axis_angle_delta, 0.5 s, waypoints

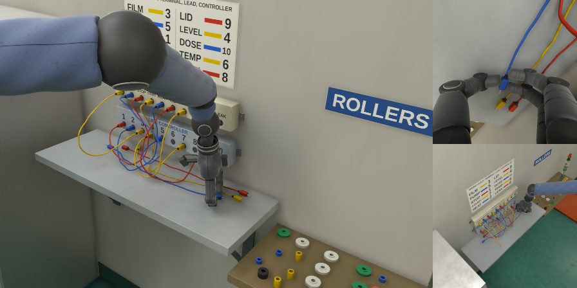R 950 -374 5, 21 3 -98, 75 64 18, 11, tips 0 -18 158, 15 15 160, -15 15 160. Base. Camera 162 -1105 697, 66 61 -43, 70 -72 5

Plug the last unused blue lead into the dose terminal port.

position: 0.0 0.1 -0.1; rotation: 0.51 -0.86 -0.07 0.3; gripper: 0.7; thumb: 0.0 -0.1 0.1; index: 0.0 -0.9 -0.1; middle: 0.0 0.0 0.0
base: 0.0 0.0 0.0
